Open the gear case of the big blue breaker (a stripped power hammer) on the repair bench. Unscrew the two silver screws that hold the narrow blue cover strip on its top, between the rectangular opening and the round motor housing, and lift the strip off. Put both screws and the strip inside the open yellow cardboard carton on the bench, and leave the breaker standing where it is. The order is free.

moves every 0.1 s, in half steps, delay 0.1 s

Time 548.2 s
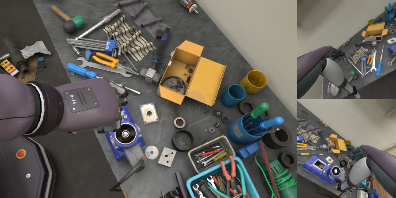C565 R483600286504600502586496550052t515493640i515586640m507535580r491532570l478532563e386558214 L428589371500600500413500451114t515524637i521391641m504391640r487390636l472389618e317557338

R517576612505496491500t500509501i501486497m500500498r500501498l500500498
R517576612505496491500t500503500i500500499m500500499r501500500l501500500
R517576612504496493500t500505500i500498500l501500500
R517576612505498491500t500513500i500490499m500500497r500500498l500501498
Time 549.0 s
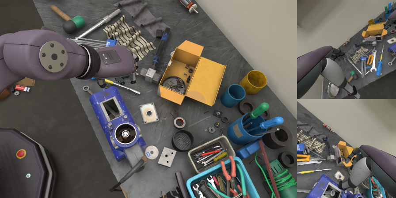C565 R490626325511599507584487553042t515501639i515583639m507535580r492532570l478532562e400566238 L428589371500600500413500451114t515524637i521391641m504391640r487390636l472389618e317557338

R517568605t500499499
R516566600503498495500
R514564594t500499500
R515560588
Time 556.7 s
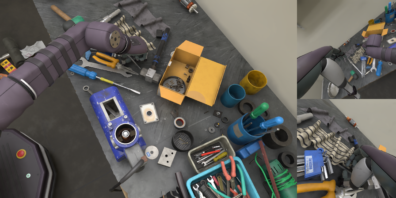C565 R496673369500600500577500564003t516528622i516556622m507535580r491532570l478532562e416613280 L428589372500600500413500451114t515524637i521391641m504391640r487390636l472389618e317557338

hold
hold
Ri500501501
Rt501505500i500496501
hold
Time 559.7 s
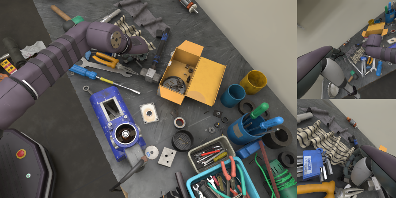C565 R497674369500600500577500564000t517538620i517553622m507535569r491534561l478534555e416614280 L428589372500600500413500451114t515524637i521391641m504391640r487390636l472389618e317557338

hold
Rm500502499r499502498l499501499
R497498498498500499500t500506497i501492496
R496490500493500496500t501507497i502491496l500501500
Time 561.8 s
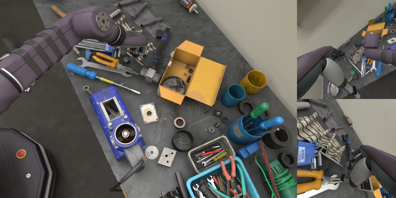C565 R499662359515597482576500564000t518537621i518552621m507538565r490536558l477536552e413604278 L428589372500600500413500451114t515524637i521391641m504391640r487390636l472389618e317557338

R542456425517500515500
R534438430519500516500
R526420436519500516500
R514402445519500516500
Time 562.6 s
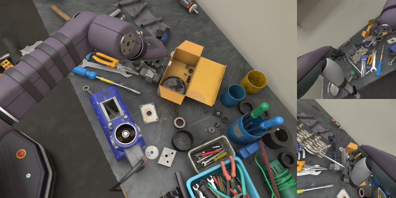C565 R507640341500600499576500564000t518537621i518552621m507538565r490536558l477536552e420594261 L428589372500600500413500451114t515524637i521391641m504391640r487390636l472389618e317557338

hold
hold
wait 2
R492492490506512510500t500510495i501490495
R485486482508522521500t501513494i502488494
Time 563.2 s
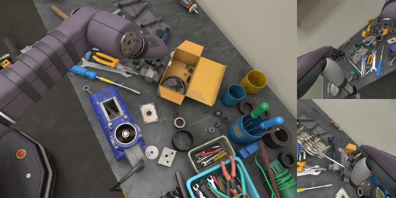C565 R507639341500600500577500564000t518537621i518552621m507538565r490536558l477536552e420594261 L428589372500600500413500451114t515524637i521391641m504391640r487390636l472389618e317557338

R481478473513532529500i502488493
R480478472516536532500t501513493i501487493
R479478469516536532500
R479480469515536534500
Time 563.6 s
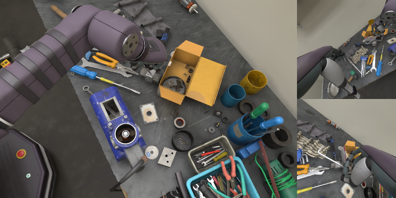C565 R504637338488599507584507553000t518538621i518552622m507538565r490536558l477536552e419593259 L428589372500600500413500451114t515524637i521391641m504391640r487390636l472389618e317557338

R479478469515536534500
R478478471515536534500
R475478471515536534500
R476478470515536534500
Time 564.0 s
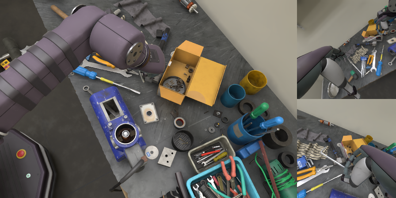C565 R500633334472594519591520536000t518538621i517552622m507538565r490536558l477536552e420591256 L428589372500600500413500451114t515524637i521391641m504391640r487390636l472389618e317557338

R476480470516536532500
R477482468516536532500
R474482469516536532500
R474480469515536534500
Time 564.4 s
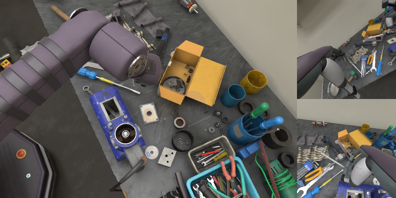C565 R495629330460584536592536518000t518538621i517552622m507538565r490536558l477536552e419586248 L428589372500600500413500451114t515524637i521391641m504391640r487390636l472389618e317557338

R473480470515536534500
R473480470515536534500
R474482469513536533500e493478452
R473482470513536533500e492478451
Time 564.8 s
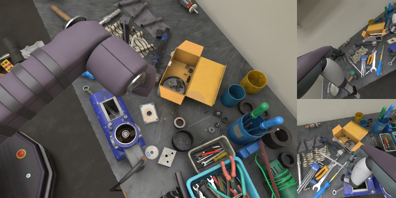C565 R491626326454572551585552504000t518538621i517552622m507538565r490536558l477536552e417581241 L428589372500600500413500451114t515524637i521391641m504391640r487390636l472389618e317557338

R472482469515536534500e489476452
R472482469516536532500e483474453
R472480469516536532500
R471480471516536532500
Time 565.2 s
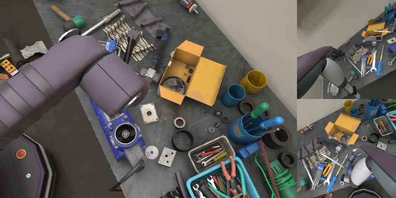C565 R488623323453561564576565494000t518538621i517552622m507538565r490536558l477536552e416578235 L428589372500600500413500451114t515524637i521391641m504391640r487390636l472389618e317556338

R471482471515536534500
R471482471515536534500
R471482471515536534500
R469482470514536531500
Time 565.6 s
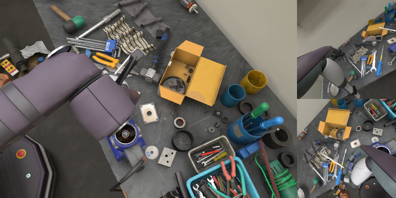C565 R483620319458546578560579486000t518538621i517552622m507538565r490536558l477536552e412574227 L428589372500600500413500451114t515524637i521391641m504391640r487390636l472389618e317557338

R468482472514536531500
R468482472516536532500
R468482472515536534500
R468482472515536534500
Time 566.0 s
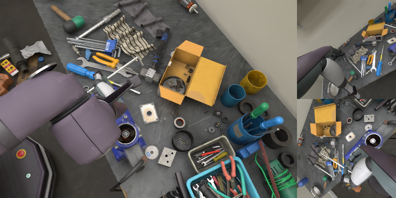C565 R479616315470531590539590482000t518538621i517552622m507538565r490536558l477536552e404568219 L428589372500600500413500451114t515524637i521391641m504391640r487390636l472389618e317557338

R468482472515534534500
R467480474516534532500
R466480475516534532500
R466480475514536531500t501514492
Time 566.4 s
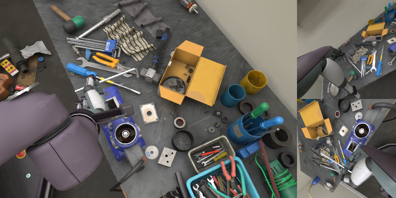C565 R475613312482520596521597484000t518538621i517552622m507538565r490536558l477536552e399565215 L428589372500600500413500451114t515524637i521391641m504391640r487390636l472389618e317557338

R466480475515536534500
R466480475515536534500
R468484476514534531500
R469488477512532530500
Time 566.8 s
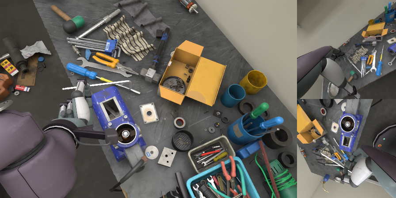C565 R471610308499510600500600490000t518538621i517552622m507538565r490536558l477536552e391561210 L428589372500600500413500451114t515524637i521391641m504391640r487390636l472389618e317557338

R474500480513528526500
R482514483510524522500
R493536489507516516500
R502552492504510509500
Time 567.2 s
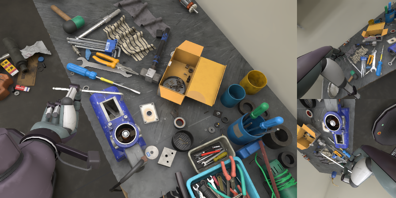C565 R468609305515504599483599499000t518538621i517552622m507538565r490536558l477536552e385559206 L428589371500600500413500451114t515524637i521391641m504391640r487390636l472389618e317557338

R509562496
R511564497501502503500
R508558498
R505552499
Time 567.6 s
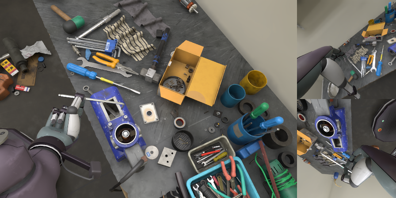C565 R469618304519503598479598502000t518538621i517552622m507538565r490536558l477536552e387560207 L428589372500600500413500451114t515524637i521391641m504391640r487390636l472389618e317557338

R501534498
hold
hold
hold
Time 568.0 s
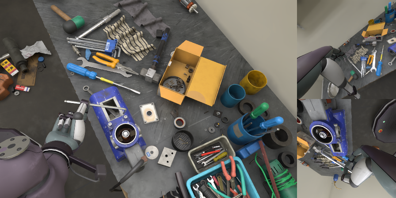C565 R470625303519503598479598502000t518538621i517552622m507538565r490536558l477536552e390561207 L428589371500600500413500451114t515524637i521391641m504391640r487390636l472389618e317557338

hold
hold
hold
R498498503
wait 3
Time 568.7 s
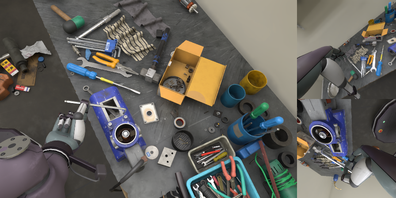C565 R470625304519503598479598501000t518538621i517552622m507538565r490536558l477536552e390561207 L428589372500600500413500451114t515524637i521391641m504391640r487390636l472389618e317557338

hold
R498504499500504496500
R497510498502506492500
R496514500503506488500
R496516500503506488500
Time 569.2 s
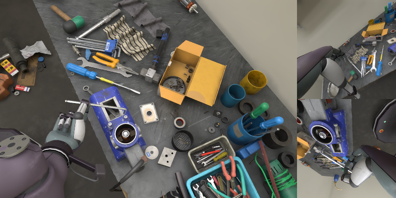C565 R470626304521502598481598502000t518538621i517552622m507538565r490536558l477536552e389561207 L428589371500600500413500451114t515524637i521391641m504391640r487390636l472389618e317557338

R496516500503506488500
R496516500503508488500
hold
hold
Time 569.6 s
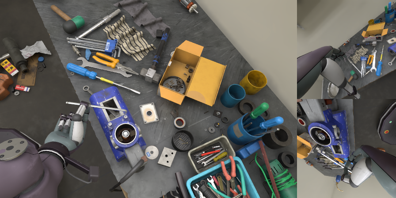C565 R470628304525499597488599505000t518538621i517552622m507538565r490536558l477536552e388560207 L428589371500600500413500451114t515524637i521391641m504391640r487390636l472389618e317557338

R497500498i502488494
hold
hold
hold
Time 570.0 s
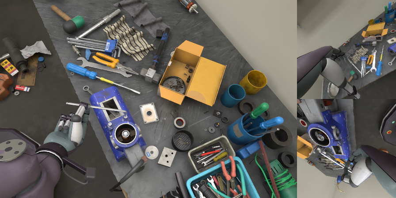C565 R469629304526498597489599505000t518538621i517552622m507538565r490536558l477536552e388560206 L428589371500600500413500451114t515524637i521391641m504391640r487390636l472389618e317557338

R498502499
R499506497501498498500
R499510497
R498512499500498500500
R497510501501498505500
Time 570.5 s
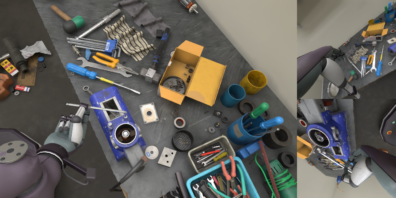C565 R469630304525498597490599505000t518538621i517552622m507538565r490536558l477536552e389561206 L428589372500600500413500451114t515524637i521391641m504391640r487390636l472389618e317557338

R497506501500500512500
R500502500500500512500
R500500500501500510500
R500498500
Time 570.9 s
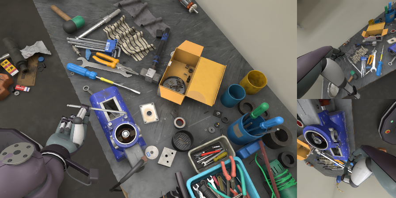C565 R469631304525499597485599505000t517538621i517552622m507538565r490536558l477536552e390561207 L428589371500600500413500451114t515524637i521391641m504391640r487390636l472389618e317557338

R501498498501500503500
R498504499500500493500
R496512500499500486500
R490518501499500478500
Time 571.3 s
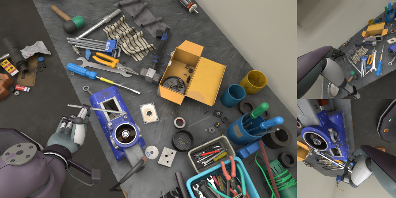C565 R470631304525499597484598505000t517538621i517552622m507538565r490536558l477536552e391561207 L428589371500600500413500451114t515524637i521391641m504391640r487390636l472389618e317557338

R488520500498500476500t500514491
R491520499498500476500
R491520499498498476500
R494514494500494484500
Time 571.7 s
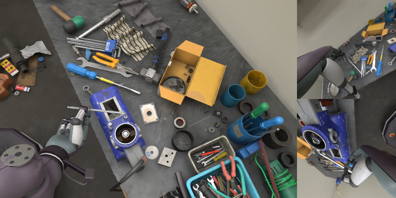C565 R468635304524496597497600505000t517538621i517552622m507538565r490536558l477536552e390561206 L428589372500600500413500451114t515524637i521391641m504391640r487390636l472389618e317557338

R494510490501490491500
R496504495501496498500
R495500504499506502500
R495500513499514502500
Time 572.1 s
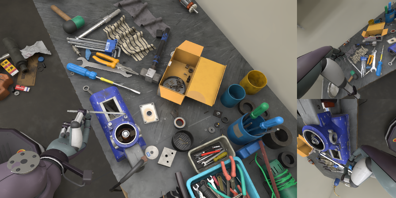C565 R468637303521495598503600505000t517538621i517552622m507538565r490536558l477536552e391562206 L428589371500600500413500451114t515524637i521391641m504391640r487390636l472389618e317557338

R495498516499516502500
R496500507501506503500
R496500495501496503500
R495500488501488503500
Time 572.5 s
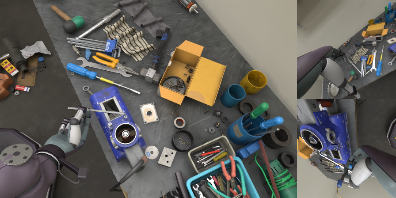C565 R468637305528495596502600504000t517538621i517552622m507538565r490536558l477536552e390561206 L428589372500600500413500451114t515524637i521391641m504391640r487390636l472389618e317557338

R496500486499488502500
R496498495501494503500
R496498502501502503500
hold
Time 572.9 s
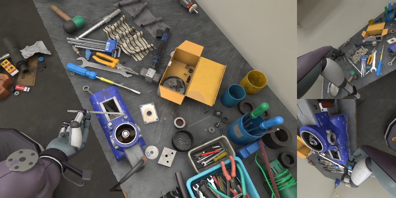C565 R468637303522496597501600504000t517538621i517552622m507538565r490536558l477536552e391562206 L428589371500600500413500451114t515524637i521391641m504391640r487390636l472389618e317557338

hold
hold
hold
R499498490500488500500
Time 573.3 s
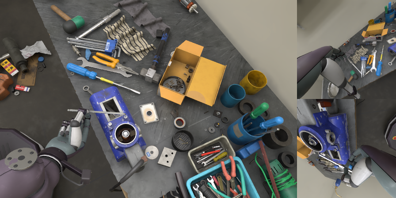C565 R468637304524496597500600505000t517538621i517552622m507538565r490536558l477536552e391562206 L428589371500600500413500451114t515524637i521391641m504391640r487390636l472389618e317557338

R502498478500474500500
R503498467500464500500
R506498462500458500500
R507500460500458500500
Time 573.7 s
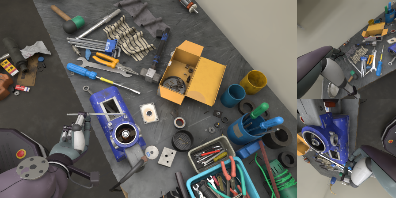C565 R468637301511496599499600504000t517538621i517552622m507538565r490536558l477536552e393563206 L428589372500600500413500451114t515524637i521391641m504391640r487390636l472389618e317557338

R511500458500458500500
R513502459500458500500
R515500458500458500500e556538496
R518500462500458500500
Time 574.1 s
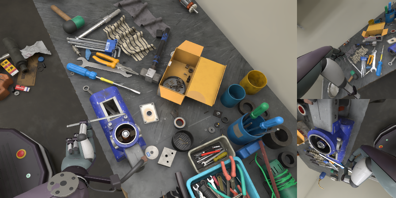C565 R468637295488496599498600504000t517538621i517552622m507538565r490536558l477536552e400567206 L428589372500600500413500451114t515524637i521391641m504391640r487390636l472389618e317557338

R521500461500460500500
R523500465500460500500
R523500469500462500500
R515498479500472500500
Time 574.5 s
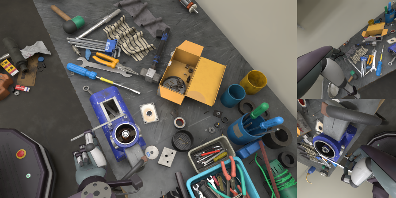C565 R471637288463496593497600503000t517538621i517552622m507538565r490536558l477536552e411575206 L428589371500600500413500451114t515524637i521391641m504391640r487390636l472389618e317557338

hold
R498498499502500501500
R491498507502508501500
R491498507500510500500
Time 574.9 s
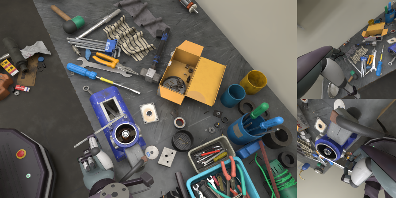C565 R472637287457496590497600503000t517538621i517552622m507538565r490536558l477536552e414578207 L428589371500600500413500451114t515524637i521391641m504391640r487390636l472389618e317557338

hold
hold
R497498501500502500500
hold
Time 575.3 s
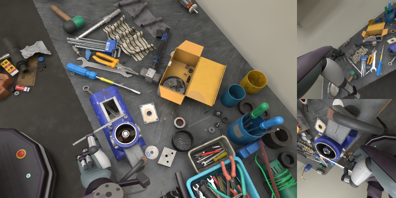C565 R471637288461496592497600503000t517538621i517552622m507538565r490536558l477536552e412576207 L428589371500600500413500451114t515524637i521391641m504391640r487390636l472389618e317557338

hold
R498498499507500488500
R500498500516500477500
R496498502521504468500
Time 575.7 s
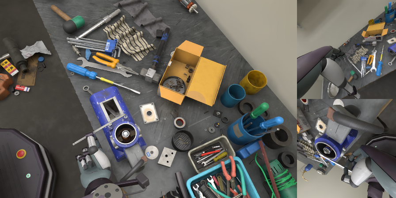C565 R471637288461495592502600506000t517538621i517552622m507538565r490536558l477536552e412576206 L428589371500600500413500451114t515524637i521391641m504391640r487390636l472389618e317557338

R494496506523508465500
R491496511521514464500
R491496511520516466500
R492498509515512474500
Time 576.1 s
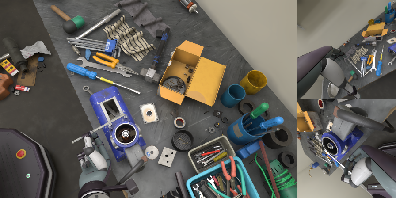C565 R470637289464491593519597517000t517538621i517552622m507538565r490536558l477536552e409574203 L428589371500600500413500451114t515524637i521391641m504391640r487390636l472389618e317557338

R495496504510506483500
R500496496505496491500
R507496488502486497500t500513492i502489494
R512496484501478498500t499510494i502492496m500499501r500500501
